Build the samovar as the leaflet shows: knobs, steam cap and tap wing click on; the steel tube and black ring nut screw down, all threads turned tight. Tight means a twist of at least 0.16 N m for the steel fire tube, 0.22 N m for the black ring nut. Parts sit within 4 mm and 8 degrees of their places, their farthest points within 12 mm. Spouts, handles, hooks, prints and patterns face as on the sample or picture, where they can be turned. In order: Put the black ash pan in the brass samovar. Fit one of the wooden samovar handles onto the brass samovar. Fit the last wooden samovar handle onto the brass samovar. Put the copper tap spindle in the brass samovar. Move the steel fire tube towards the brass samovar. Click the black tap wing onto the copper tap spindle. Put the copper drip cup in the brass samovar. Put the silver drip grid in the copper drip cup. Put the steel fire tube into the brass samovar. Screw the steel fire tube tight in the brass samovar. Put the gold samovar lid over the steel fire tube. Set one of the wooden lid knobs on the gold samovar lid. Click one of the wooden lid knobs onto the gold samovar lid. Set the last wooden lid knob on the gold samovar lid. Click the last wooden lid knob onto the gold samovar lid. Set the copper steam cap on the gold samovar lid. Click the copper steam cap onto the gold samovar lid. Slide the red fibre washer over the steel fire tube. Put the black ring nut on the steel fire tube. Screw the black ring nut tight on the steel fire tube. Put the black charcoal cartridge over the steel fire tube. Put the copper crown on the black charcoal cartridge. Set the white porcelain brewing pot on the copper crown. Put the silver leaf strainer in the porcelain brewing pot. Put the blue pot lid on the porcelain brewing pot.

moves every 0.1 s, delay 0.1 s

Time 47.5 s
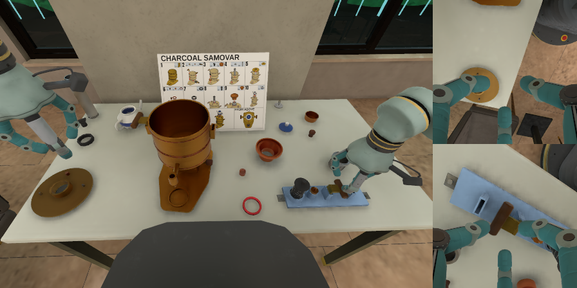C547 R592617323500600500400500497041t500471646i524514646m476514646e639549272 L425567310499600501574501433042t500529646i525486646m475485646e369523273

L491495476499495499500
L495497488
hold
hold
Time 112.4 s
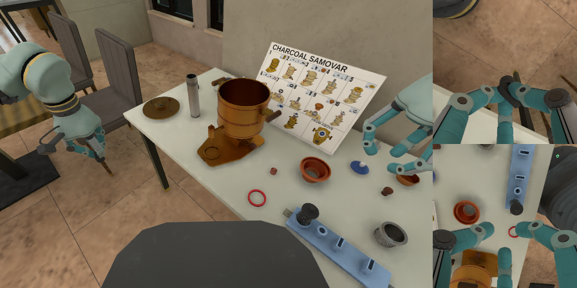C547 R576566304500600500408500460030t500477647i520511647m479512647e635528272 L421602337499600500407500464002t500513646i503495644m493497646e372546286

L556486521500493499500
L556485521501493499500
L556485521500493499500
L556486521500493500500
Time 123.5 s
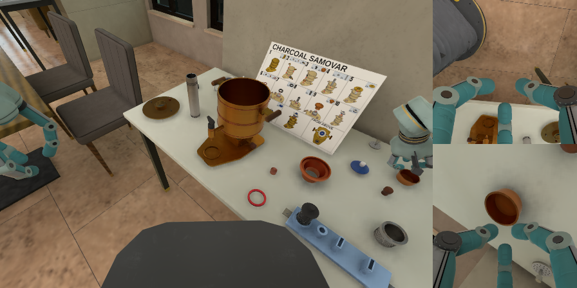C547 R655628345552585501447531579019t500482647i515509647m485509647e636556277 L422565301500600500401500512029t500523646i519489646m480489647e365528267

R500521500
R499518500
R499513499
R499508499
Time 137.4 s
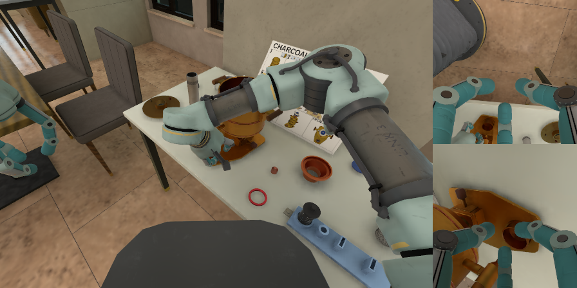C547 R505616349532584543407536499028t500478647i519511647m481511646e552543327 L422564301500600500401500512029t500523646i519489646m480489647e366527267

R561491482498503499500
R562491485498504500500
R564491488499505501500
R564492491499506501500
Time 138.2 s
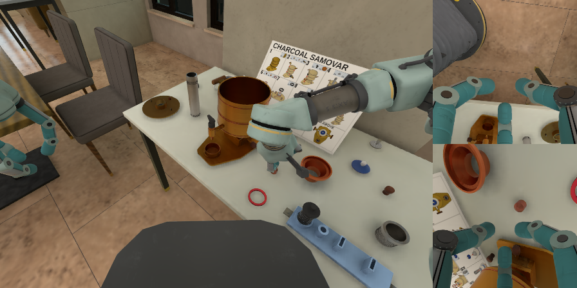C547 R549611340535586537406534508028t500478647i519511647m481511646e595537316 L422564301500600500401500512029t500523646i519489646m480489647e365528267

R564495504500507501500e552498462
R565496506500506501500
R564496509501507501500
R564496511502507501500
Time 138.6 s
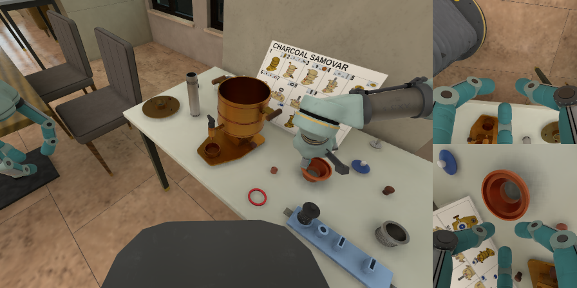C547 R573609342536587534407533515028t500478647i519511647m481511646e615536302 L422564301500600500401500512029t500523646i519489646m480489647e365528267

R563497513502506501500
R563498515502506501500
R562499517502506501500e522507470
R561500519502506501500
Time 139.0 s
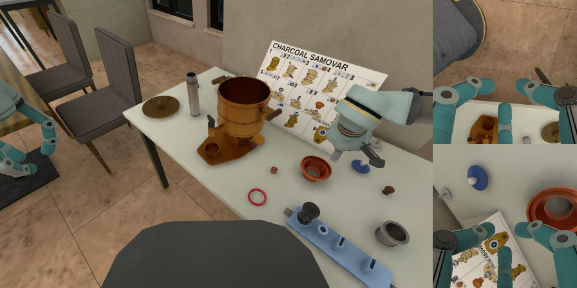C547 R596609347538587532408531523028t500478647i519511647m481511646e629540288 L422564301500600500401500512029t500523646i519489646m480489647e365528267

R560501522502506501500
R559502524503506501500
R558503526503505501500
R558505527503503500500
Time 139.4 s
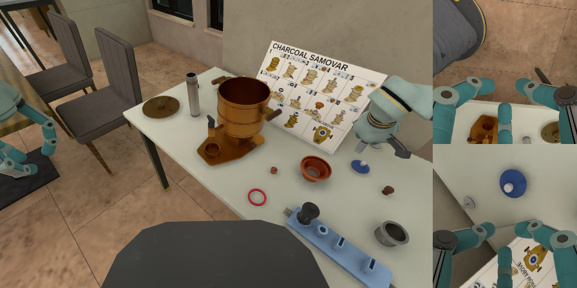C547 R618610355538587531409529531028t500478647i519511647m481511646e634543280 L422564301500600500401500512029t500523646i519489646m480489647e365528267

R556508528503502500500
R553512529e495508509
R549516530503500500500e491510518
R542520529503499500500
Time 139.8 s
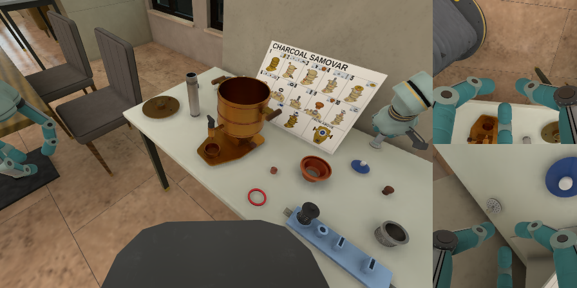C547 R639613365539586532410527535028t500478647i519511647m481511646e635547280 L422564301500600500401500512029t500523646i519489646m480489647e365528267

R534522524
R522520517
R512515509
R504509504
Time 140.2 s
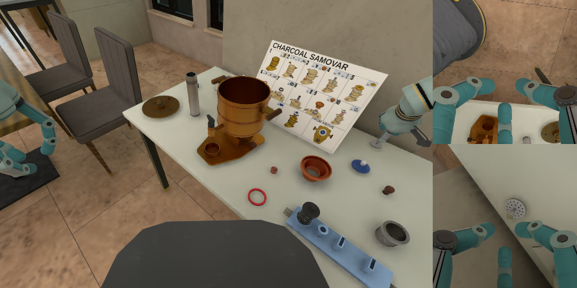C547 R653621374538586534410526535028t500478647i519511647m481511646e631551286 L422564301500600500401500512029t500523646i519489646m480489647e365527267

hold
hold
hold
hold
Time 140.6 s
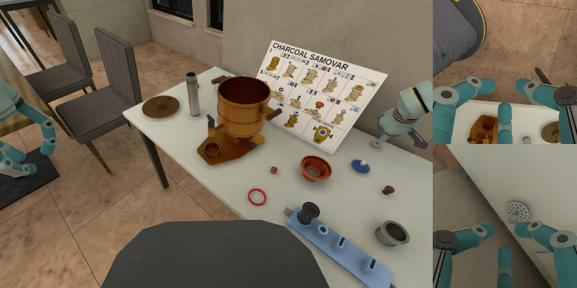C547 R654624376538586535410526535028t500478647i519511647m481511646e630553287 L422564301500600500401500512029t500523646i519489646m480489647e365527267

hold
R498498499
hold
R498498499
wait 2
R500502500
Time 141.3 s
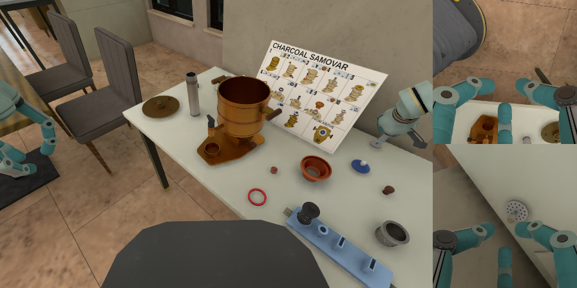C547 R653624376538586535410526535028t500478647i519511647m481511646e630553287 L422564301500600500401500512029t500523646i519489646m480489647e365527267

R501506501
R503514503e493506508
R504519504501499501500
R504521503
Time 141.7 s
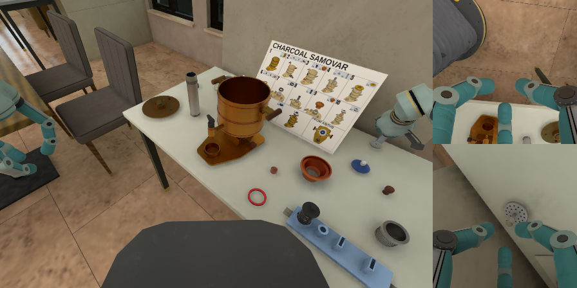C547 R654626377538586535410526535028t500478647i519511647m481511646e629554289 L422564301500600500401500512029t500523646i519489646m480489647e365527267

R503519503
R502513502500500500500
R501508500
R500503499
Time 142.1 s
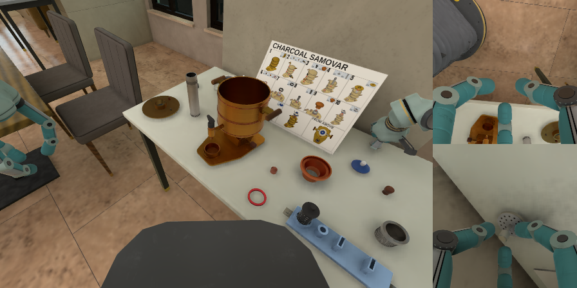C547 R655634378537586535410525535028t500478647i519511647m481511646e627558291 L422564301500600500401500512029t500523646i519489646m480489647e365528267

hold
hold
Rt500505500i498499501m503498500
Rt500506500i497498501m504498500
Rt500506499i497498500m504498500
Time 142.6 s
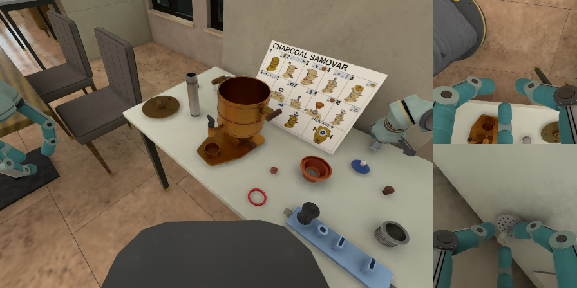C547 R655635378537586535410525535026t500479647i517510646m481511646e627559292 L422564301500600500401500512029t500523646i519489646m480489647e365528267

Rt500506499i496498500m504498500
Rt500505500i496498500m504498500
Rt500504500i496498500m504498500
Rt500504500i496498500m504497500
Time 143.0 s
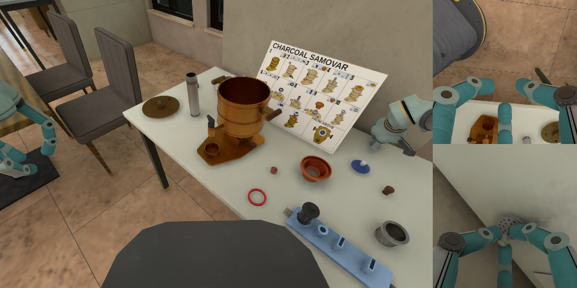C547 R655635378537586535410525535015t500486646i514508646m485508647e627559292 L422564301500600500401500512029t500523646i519489646m480489647e365528267

Rt500505500i496497500m504497500
Rt500501499i498499499m502499499
Rt500504497i494496496m506497496
Rt500507495i490494493m511494493
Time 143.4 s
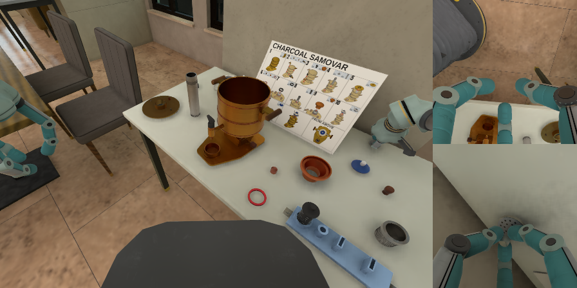C547 R655635378537586535410525535009t500489647i511506647m488507648e627559292 L422564301500600500401500512029t500523646i519489646m480489647e365528267

Rt500508495i489494493
Rt500508496i490495494
hold
Rt500507497
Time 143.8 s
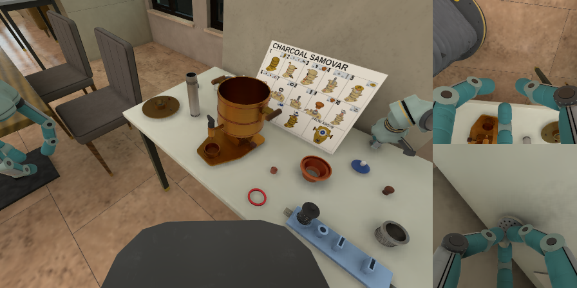C547 R655635378537586535410525535006t500490646i510506646m489506646e627559291 L422564301500600500401500512029t500523646i519489646m480489647e365528267

hold
hold
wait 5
R500495499
R499490499
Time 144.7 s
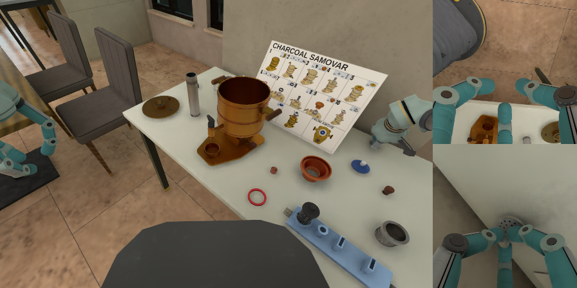C547 R655635378537586535410525535007t500490646i510506646m489506646e627559292 L422564301500600500401500512029t500523646i519489646m480489647e365528267

R497480497500500499500
R494470494499499499500
R488459488498499499500
R481454482498498499500
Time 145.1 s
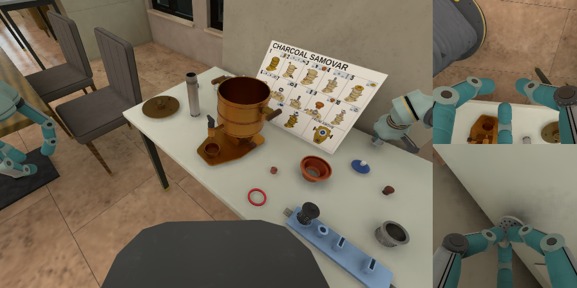C547 R655630378538586535410526534007t500490646i510506646m489506646e628556290 L422564301500600500401500512029t500523646i519489646m480489647e365528267

R471454475498498498500
R464460469498497498500
R456468466497497498500
R452476465497497498500
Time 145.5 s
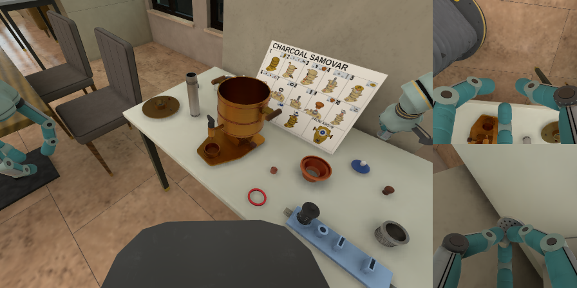C547 R646614370539586534409528531007t500490646i510506646m489506646e634547281 L422564301500600500401500512029t500523646i519489646m480489647e365528267

R448482465497498498500e503485491
R446486466497498499500
R444489467497498499500
R442491469498498499500
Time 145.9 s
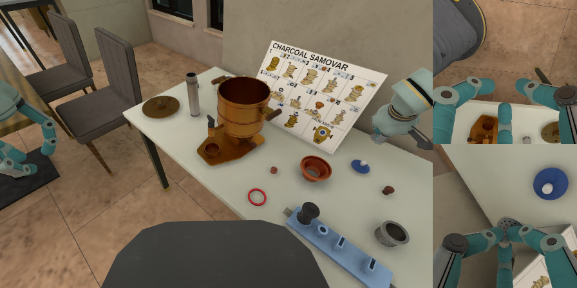C547 R628607357540586533409532527007t500490646i510506646m489506646e636542276 L422564301500600500401500512029t500523646i519489646m480489647e365528267

R441493471498499499500
R440494473
R439494476498500499500e478485532
R438495478e471484538
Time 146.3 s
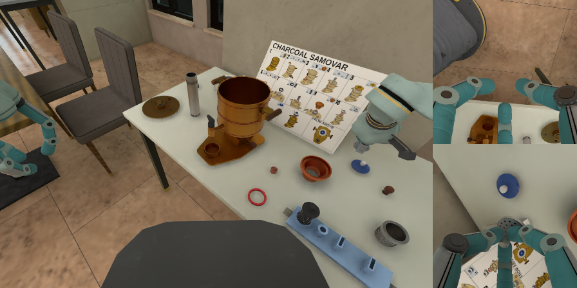C547 R607604347540586532409533525007t500490646i510506646m489506646e633538281 L422564301500600500401500512029t500523646i519489646m480489647e365528267

R437495480e467485541
R437496482e461488543
R437496485
R437497489
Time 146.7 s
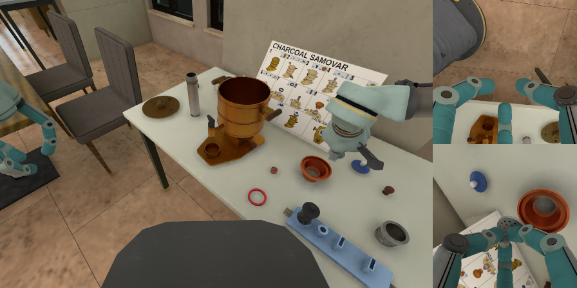C547 R584603339541586531410535525007t500490646i510506646m489506646e622533295 L422564301500600500401500512029t500523646i519489646m480489647e365528267

R436497491
R436497494
R435497497500500501500
R436497500501500501500
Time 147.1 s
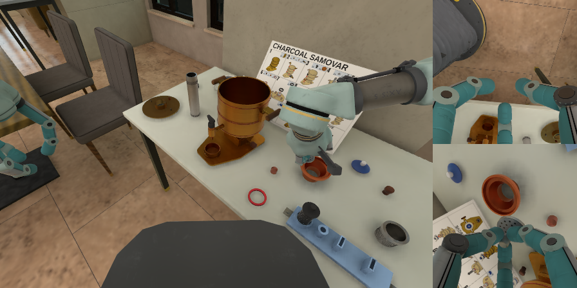C547 R561602336541586531410535525007t500490646i510506646m489506646e603531310 L422564301500600500401500512029t500523646i519489646m480489647e365528267

R436498502501499502500
R437498505502499502500
R437500508502499502500
R438501510502499502500
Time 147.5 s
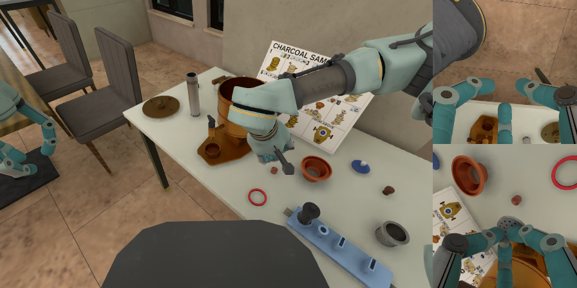C547 R537602337540586532409533525006t500490646i510506646m489506646e581531321 L422564301500600500401500512029t500523646i519489646m480489647e365528267

R439503512502499502500
R441505515502499502500
R445507517502499502500
R450510517502499502500
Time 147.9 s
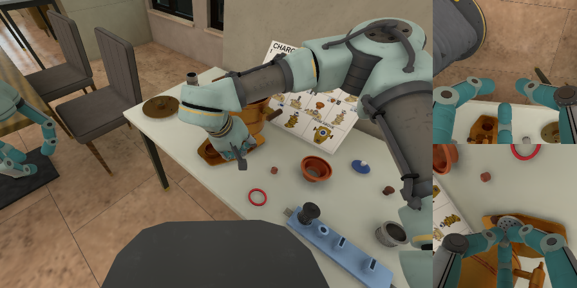C547 R514603341538586534408531525006t500490646i510506646m489506646e559534325 L422564301500600500401500512029t500523646i519489646m480489647e366527267

R457512517502499503500
R463514518503499502500
R470517519503499502500
R477520519
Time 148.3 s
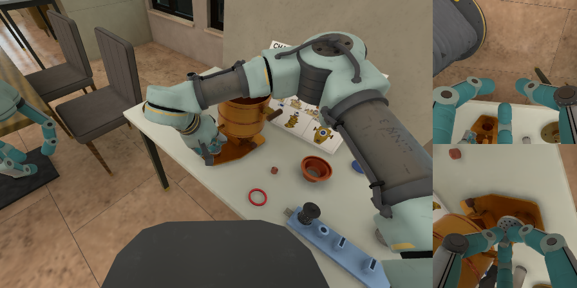C547 R497608348536586536407529525006t500490646i510506646m489506646e544539325 L422564301500600500401500512029t500523646i519489646m480489647e366527267

R486523520502499502500
R494524521
R502522520502499502500
R507519516
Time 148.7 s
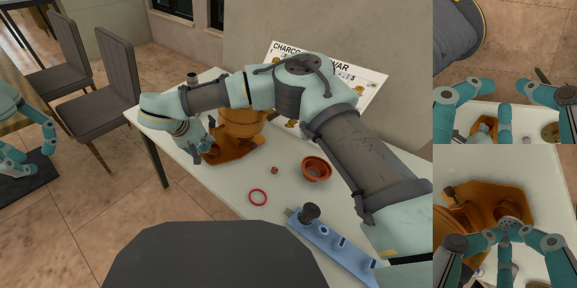C547 R491615355535586538407527525006t500490646i510506646m489506646e538547325 L422564301500600500401500512029t500523646i519489646m480489647e366527267

R508513511
R507508507
R504503503
hold
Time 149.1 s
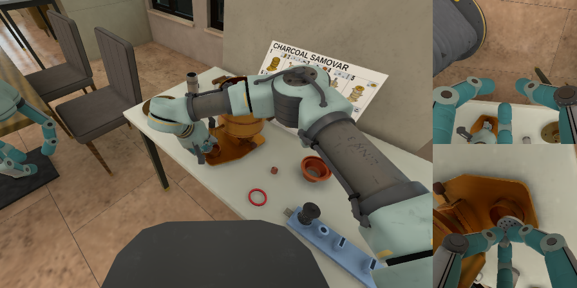C547 R492622361534586539406526524006t500490646i510506646m489506646e539551326 L422564301500600500401500512029t500523646i519489646m480489647e366527267

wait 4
R502499499
R503499499
hold
hold
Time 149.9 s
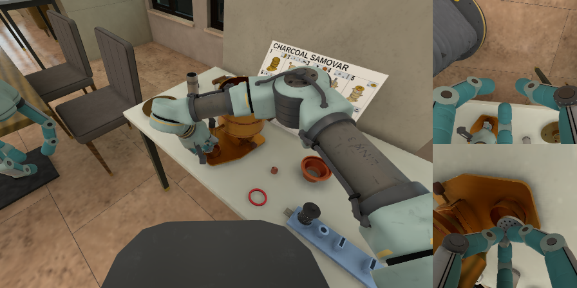C547 R493623361533586540406525524006t500490646i510506646m489506646e540552326 L422564301500600500401500512029t500523646i519489646m480489647e366527267

hold
R502499500
R503500502
R506502505
R509504508
